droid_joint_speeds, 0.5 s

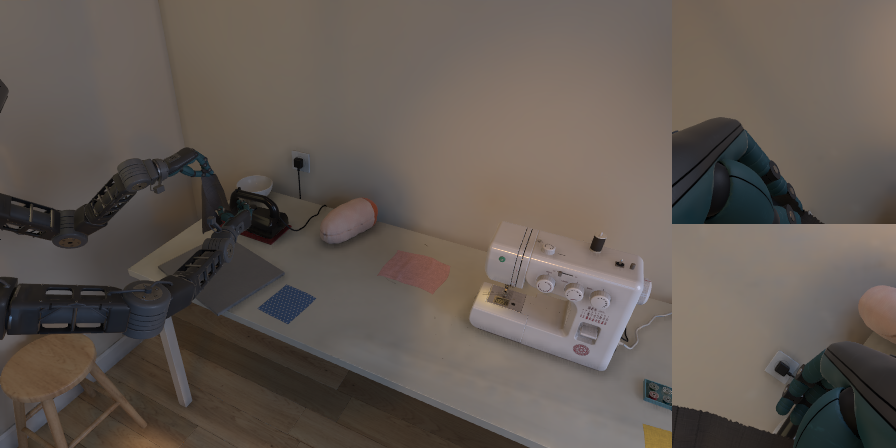R joints 68 18 -86 63 -111 -12 -86, 718 89 950, 11 99 0, 99 -11 0, 47, tips 15 16 124, 21 78 125, 4 78 125, -12 79 122. L joints 41 13 -33 109 -21 -73 42, 672 118 1076, 72 11 -69, -68 -10 -72, 0, tips 16 -43 124, 22 -52 126, 5 -47 125, -12 -47 122. Torso joints 265. Base. Camera 233 -1182 1735, 49 68 -54, 82 -58 0

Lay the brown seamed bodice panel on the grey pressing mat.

[-0.02, -0.04, 0.04, -0.02, 0.01, 0.02, -0.05, 0.51, 0.000, 0.000, 0.000, 0.000, 0.000, 0.000, 0.000, 0.000, 0.000, 0.000, 0.000, 0.000, 0.00, 0.00, 0.00, 0.00, 0.00, 0.00, 0.00, 1.00, 0.000, 0.000, 0.000, 0.000, 0.000, 0.000, 0.000, 0.000, 0.000, 0.000, 0.000, 0.000, 0.000, 0.000, 0.000, 0.000]
